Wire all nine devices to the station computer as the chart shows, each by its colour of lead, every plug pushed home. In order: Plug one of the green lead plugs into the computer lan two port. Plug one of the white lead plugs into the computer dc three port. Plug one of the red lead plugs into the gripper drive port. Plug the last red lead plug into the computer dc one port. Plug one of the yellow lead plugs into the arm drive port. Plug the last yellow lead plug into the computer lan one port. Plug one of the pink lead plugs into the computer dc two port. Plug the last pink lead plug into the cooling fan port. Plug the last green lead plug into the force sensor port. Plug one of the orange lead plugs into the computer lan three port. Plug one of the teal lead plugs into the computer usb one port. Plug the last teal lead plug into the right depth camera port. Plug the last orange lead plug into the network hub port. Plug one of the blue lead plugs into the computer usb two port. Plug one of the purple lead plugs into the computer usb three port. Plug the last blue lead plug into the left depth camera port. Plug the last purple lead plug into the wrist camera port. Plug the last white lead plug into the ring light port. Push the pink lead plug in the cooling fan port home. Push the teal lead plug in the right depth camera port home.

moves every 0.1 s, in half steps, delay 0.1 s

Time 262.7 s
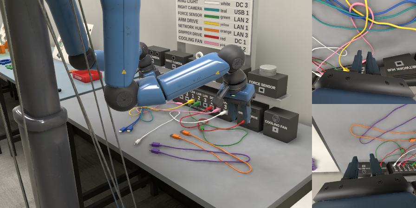C522 R561624510521594527420500561034e472585478 L497651646535593507482499598016e427583580

L524496547503486482500
L511498524503492490500
hold
hold
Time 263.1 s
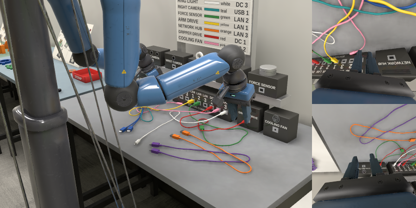C522 R561624510521594527420500561034e472585478 L500650652542590510476500597016e428583583

hold
hold
hold
L514514502
L525528506
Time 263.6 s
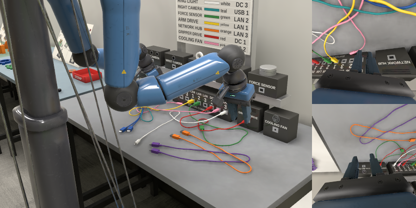C522 R561624510521594527420500561034e472585478 L501651652542590511476500597016e429582584

L525542506
L520548504500502500500
L510542501
L502530501
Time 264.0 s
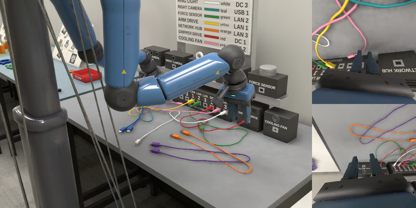C522 R561624510521594527420500561034e472585478 L506660653542590510477500597016e434580589

L498514499
hold
hold
hold
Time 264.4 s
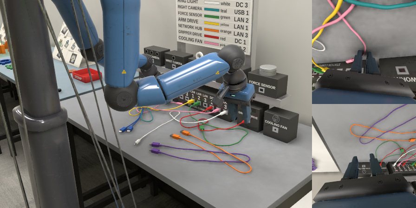C522 R561624510521594527420500561034e472585478 L506663653542590510477500597016e435579590

L500500500500500500484
hold
hold
hold
hold
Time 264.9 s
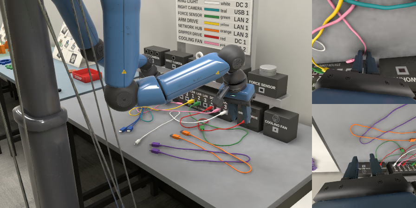C522 R561624510521594527420500561034e472585478 L506663653542590510477500597003e435579590

hold
L500498500
L492490498
L482484497500502500500
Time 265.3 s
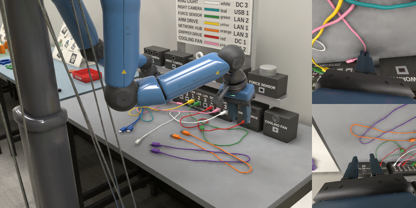C522 R561624510521594527420500561034e472585478 L505662653542590510477500597002e434580589

L471488493
L461496490500504500500
L459500492500504500500
L459500492500504500500
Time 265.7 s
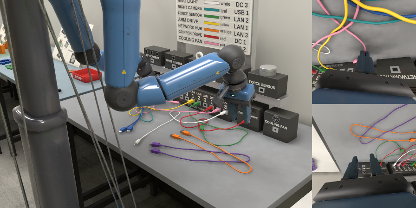C522 R561624510521594527420500561034e472585478 L498661651543590509479500598002e428582585

L461500492500504500500
L463502491500504500500
L471510493500504500500
L480514496
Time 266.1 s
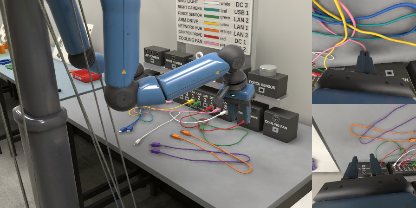C522 R561624510521594527420500561034e472585478 L490662650543590508483500598002e424584581

L489510497
L496502499
hold
hold
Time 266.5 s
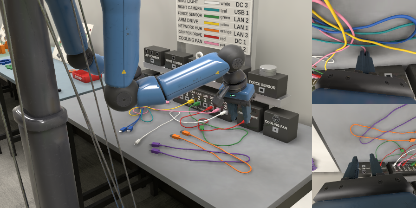C522 R561624510521594527420500561034e472585478 L488663649543590508483500599002e424584580

hold
hold
hold
L500500500500500500516
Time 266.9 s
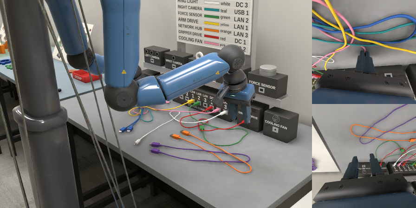C522 R561624510521594527420500561034e472585478 L488663649543590508483500599002e424584580

hold
hold
hold
hold
hold
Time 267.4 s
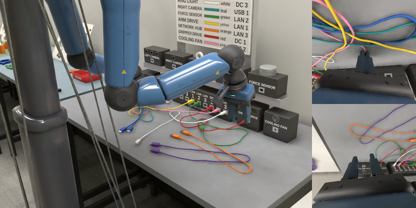C522 R561624510521594527420500561034e472585478 L488663649543590508483500599002e424584580

hold
hold
L498492499
L492476500
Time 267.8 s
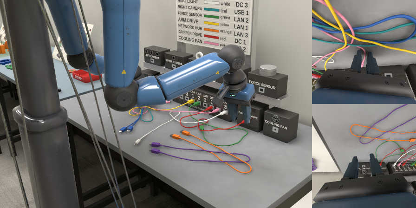C522 R561624510521594527420500561034e472585478 L488663649543590508483500599018e423584580

L486460498
L484444497
L489438497
L494448498
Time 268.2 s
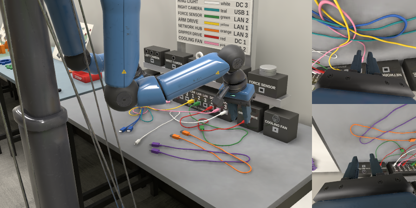C522 R561624510521594527420500561034e472585478 L485653649543590508483500598018e421585576

L498466499
L502482501
hold
L500500500
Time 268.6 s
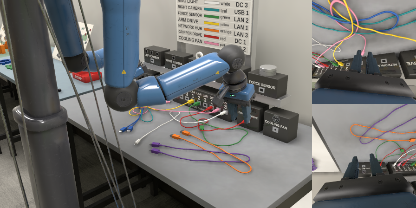C522 R561624510521594527420500561034e472585478 L485646649543590508483500598018e420585575

hold
L494496498500500500516
L483486493499496502500
L469474484499492502500
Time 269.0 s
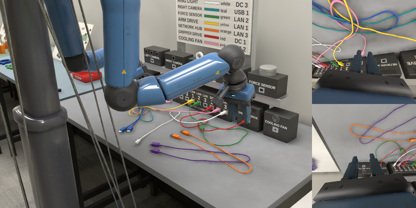C522 R561624510521594527420500561034e472585478 L484646649543590508482500598019e419585574

L453460475499488504500
L438450469498484506500
L429446464498480506500
L425446463498478508500
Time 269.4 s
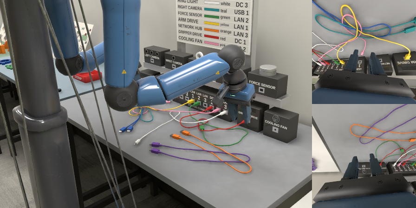C522 R561624510521594527420500561034e472585478 L473636643539591512472500596034e413586563

L431448467498480508500
L441458474496482507500
L456470480496484505500
L472482488499490504500
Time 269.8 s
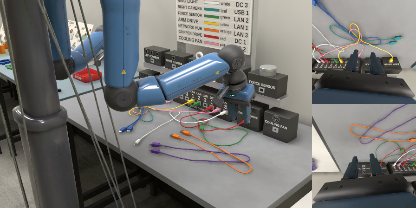C522 R561624510521594527420500561034e472585478 L458626636532593515458500591034e409586554

L489492495499496502500
L498498499
hold
hold
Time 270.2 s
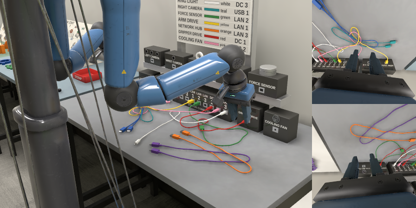C522 R561624510521594527420500561034e472585478 L456624635531594516455500589034e409585553

B500502500
B500508500
B500517500
B500526500
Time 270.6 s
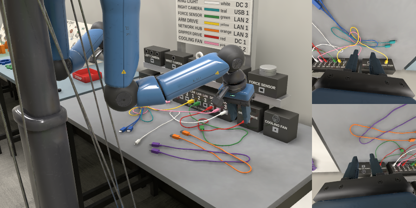C522 R560624511521594528420500561034e469585481 L455624636530594516455499589034e407585556

B500535500
B500542500
B500547500
B500551500
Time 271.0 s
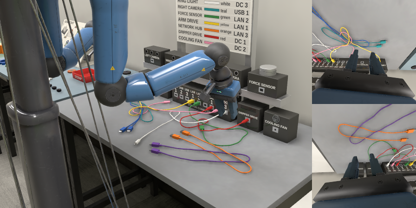C522 R549624524521594527420500561034e458585495 L444624649531594516455500589034e395585570

B500552499
B500552499
B500549500
B500546500
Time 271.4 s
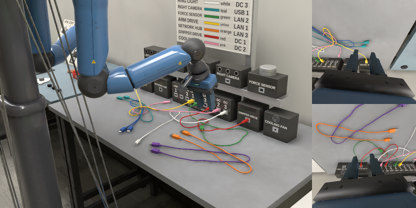C522 R534624542521594527421501561034e443585513 L429624667531594516455500589034e381585588

B500540500
B500533500
B500524500
B500514500
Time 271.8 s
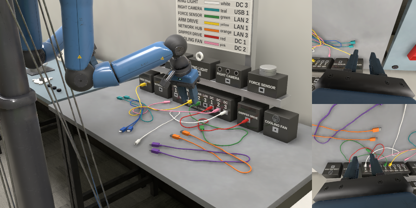C522 R522624555522594527421501561034e433585524 L418624681531594515455500589034e371585599

B500505500
hold
hold
hold
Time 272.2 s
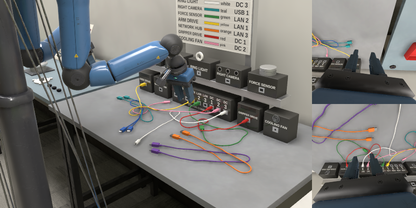C522 R522624556521594527421500561034e432585525 L417624682531594516455500589034e370585600

hold
hold
hold
hold
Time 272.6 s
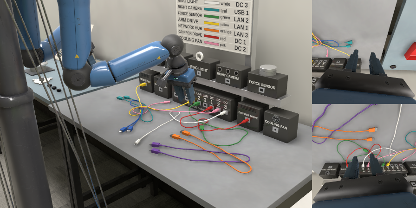C522 R521624557521594527421501561034e432585525 L417624682531594516455500589034e370585600

hold
R501502498 L501500498
R500512500e500512500 L500510500e500512500
R499526502e500528500 L500528500e500528500
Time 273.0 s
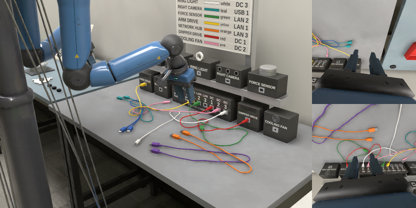C522 R522624556521594527421500561034e432586525 L417624682531594516455500589034e370586600

R499540502e500538500 L499542502e500538500
R500546500e498540499 L499548502e501540498
R501546498e498540499 L500546500e499540498
R501540498e500540500 L501538498e500540500
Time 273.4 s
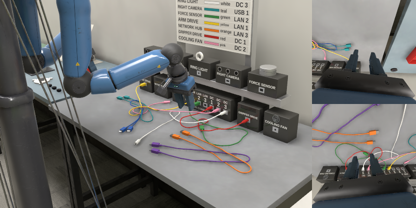C522 R521634557521594527421500561034e432595525 L417634682531594516455500589034e370595600

R500528500e502540501 L501528498e501540502
R500512500e502524501 L500512500e501524502
hold
hold
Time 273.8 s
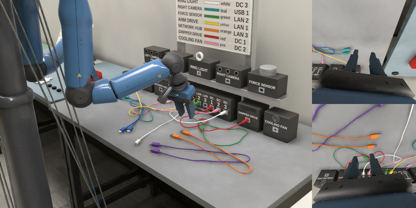C522 R522639556521594527421501561034e432600525 L417639682531594516455500589034e370600600

hold
hold
R492504520499502502500
R482508545499504504500
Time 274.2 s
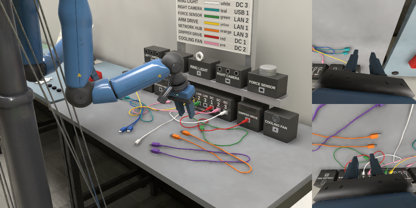C522 R521639558521594527421500561034e432600525 L417639682531594516455500589034e370600600

R477512570497506503500
R472514592497508503500
R472514607497512503500
R476514614498514501500
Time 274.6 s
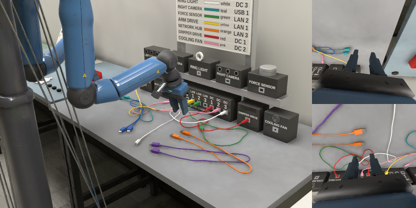C522 R515642577520595523425500567034e436601523 L417639682531594516455500589034e370600600

R480512617501516498500
R484510616503520497500
R488508617505524497500
R488508617505526497500
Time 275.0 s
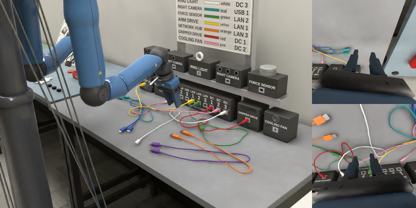C522 R511645603525595520437501577034e446601531 L417639682531594516455500589034e370600600

R490508618506528495500
R492508619506530495500
R492506619506534495500
R490506616506536493500
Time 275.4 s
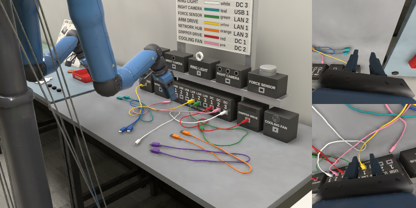C522 R509647630533593515457501590034e454598549 L417639682531594516455500589034e370600600

R491506608506536493500
R492506596504534495500
R493502571502526494500
R495500544501518496500
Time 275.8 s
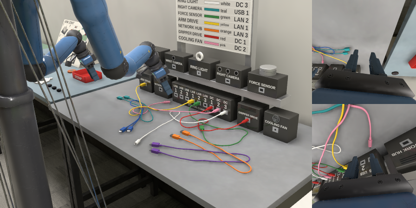C522 R507649650541591508480500598034e458589570 L417639682531594516455500589034e370600600

R498500520
hold
R500498500500500500500
hold
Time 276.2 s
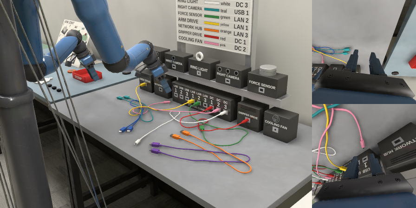C522 R507649653542591507484500599034e458587574 L417639682531594516455500589034e370600600

R500500500
hold
hold
R500500500
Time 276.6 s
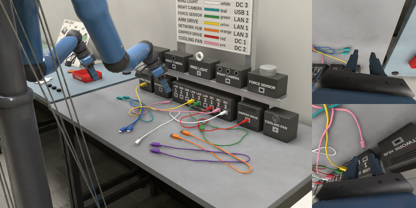C522 R507649653542591507484500599034e458587574 L417639682531594516455500589034e370600600

hold
R502500501
hold
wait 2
R498500499500500500478
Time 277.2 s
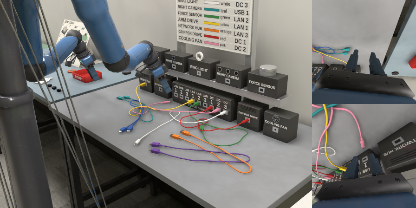C522 R507649653542591507484500599034e458587574 L417639682531594516455500589034e370600600

hold
hold
hold
hold
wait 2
